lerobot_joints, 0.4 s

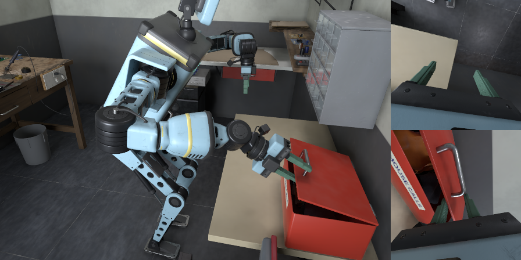R joints 105 91 -82 117 -143 31 -32, 573 -477 192, 89 0 -45, 45 -2 89, 37. L joints 116 64 -78 137 90 -95 72, 378 257 149, 6 0 -100, 0 100 0, 91. Torso joints 339. Base. Camera 430 -1146 672, -19 85 -49, 97 22 0
{"right_j1.pos": 105.3, "right_j2.pos": 90.7, "right_j3.pos": -82.0, "right_j4.pos": 116.7, "right_j5.pos": -142.6, "right_j6.pos": 31.3, "right_j7.pos": -31.9, "right_grip.pos": 34, "left_j1.pos": 116.0, "left_j2.pos": 64.4, "left_j3.pos": -78.0, "left_j4.pos": 137.1, "left_j5.pos": 90.1, "left_j6.pos": -95.4, "left_j7.pos": 72.3, "left_grip.pos": 82, "t1.pos": 339.3, "forward.pos": 0.0, "left.pos": 0.0, "turn_left.pos": 0.0}

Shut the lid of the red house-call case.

{"right_j1.pos": 102.3, "right_j2.pos": 91.3, "right_j3.pos": -84.7, "right_j4.pos": 117.7, "right_j5.pos": -157.4, "right_j6.pos": 27.6, "right_j7.pos": -19.3, "right_grip.pos": 33, "left_j1.pos": 116.0, "left_j2.pos": 64.5, "left_j3.pos": -77.9, "left_j4.pos": 137.2, "left_j5.pos": 90.0, "left_j6.pos": -95.4, "left_j7.pos": 72.2, "left_grip.pos": 82, "t1.pos": 339.3, "forward.pos": -0.2, "left.pos": 0.0, "turn_left.pos": 0.0}
